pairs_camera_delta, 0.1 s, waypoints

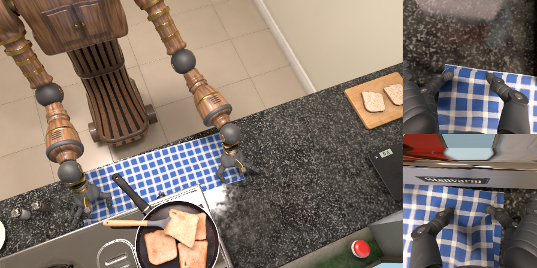R -394 297 1188, 20 73 66, -87 43 -22, 60, tips 0 -41 145, 23 103 129, 0 37 146, -23 103 129. L 128 177 1275, 10 76 64, -92 31 -23, 62, tips 0 41 145, 23 -102 129, 0 -39 146, -23 -102 129. Camera 1257, 7 -37 -93

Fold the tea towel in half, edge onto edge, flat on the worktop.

R: position x=-5 y=+2 z=+0 rotation rx=-0.2 ry=-0.6 rz=+0.1 grip=+5 thumb thumb_x=+0 thumb_y=+0 thumb_z=+0 index index_x=+0 index_y=+0 index_z=+0 middle middle_x=+0 middle_y=+5 middle_z=+1 ring ring_x=+0 ring_y=+0 ring_z=+1 | L: position x=+13 y=-2 z=+2 rotation rx=+0.4 ry=+0.7 rz=-0.3 grip=+2 thumb thumb_x=+0 thumb_y=+0 thumb_z=+0 index index_x=+0 index_y=+0 index_z=+0 middle middle_x=+0 middle_y=-3 middle_z=+1 ring ring_x=+0 ring_y=+0 ring_z=+0
